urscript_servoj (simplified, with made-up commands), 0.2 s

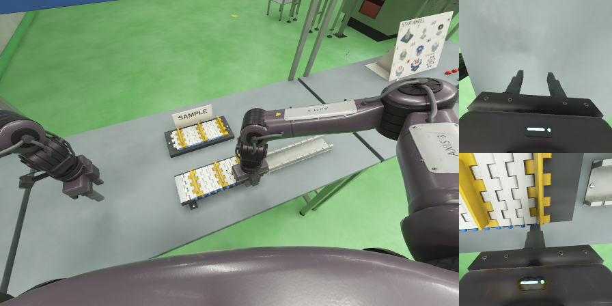R joints 86 28 -111 104 -70 -8 -33, 402 -97 54, -2 -1 -100, 30 -95 1, 0. L joints 111 78 -128 109 -72 -2 -132, 392 396 113, 0 0 -100, 95 32 0, 50. Torso joints 806. Base. Camera 121 -6 666, 57 -5 -82, -8 -100 0
right: servoj([1.5035, 0.4957, -1.9303, 1.8122, -1.2198, -0.1346, -0.5730])
right: rq_move(255)
left: servoj([1.9424, 1.3584, -2.2350, 1.9032, -1.2628, -0.0287, -2.2974])
left: rq_move(140)
set_torso([0.806])
set_base([0.000, 0.000, 0.0000])

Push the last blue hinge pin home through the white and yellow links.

right: servoj([1.5053, 0.5083, -1.9275, 1.8334, -1.2126, -0.1577, -0.5594])
right: rq_move(254)
left: servoj([1.9414, 1.3560, -2.2352, 1.9006, -1.2620, -0.0272, -2.2979])
set_base([0.000, 0.000, -0.0001])
